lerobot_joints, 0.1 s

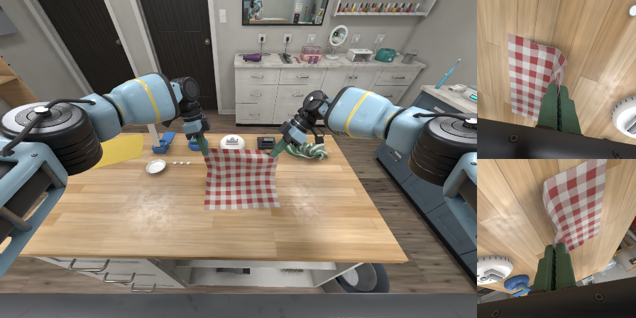R joints 109 23 -109 52 -39 74 111, 598 -129 977, -19 57 -80, -97 1 23, 2. L joints 110 12 -105 44 119 -88 -60, 598 121 988, -23 -21 -95, 97 -1 -24, 2. Torso joints 472. Base. Head 0 45. Camera 150 0 1395, 71 0 -71, 0 -100 0
{"right_j1.pos": 108.8, "right_j2.pos": 23.2, "right_j3.pos": -108.8, "right_j4.pos": 51.7, "right_j5.pos": -39.3, "right_j6.pos": 74.0, "right_j7.pos": 111.5, "right_grip.pos": 2, "left_j1.pos": 110.4, "left_j2.pos": 12.4, "left_j3.pos": -104.6, "left_j4.pos": 44.3, "left_j5.pos": 119.4, "left_j6.pos": -88.1, "left_j7.pos": -59.7, "left_grip.pos": 2, "t1.pos": 472.5, "forward.pos": 0.0, "left.pos": 0.0, "turn_left.pos": 0.0, "pan.pos": 0.0, "tilt.pos": 45.0}

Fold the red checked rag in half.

{"right_j1.pos": 109.5, "right_j2.pos": 24.0, "right_j3.pos": -109.2, "right_j4.pos": 54.0, "right_j5.pos": -40.1, "right_j6.pos": 72.3, "right_j7.pos": 112.2, "right_grip.pos": 1, "left_j1.pos": 110.9, "left_j2.pos": 13.9, "left_j3.pos": -104.7, "left_j4.pos": 47.8, "left_j5.pos": 118.8, "left_j6.pos": -86.4, "left_j7.pos": -58.2, "left_grip.pos": 0, "t1.pos": 472.5, "forward.pos": 0.0, "left.pos": -0.1, "turn_left.pos": 0.0, "pan.pos": 0.0, "tilt.pos": 45.0}
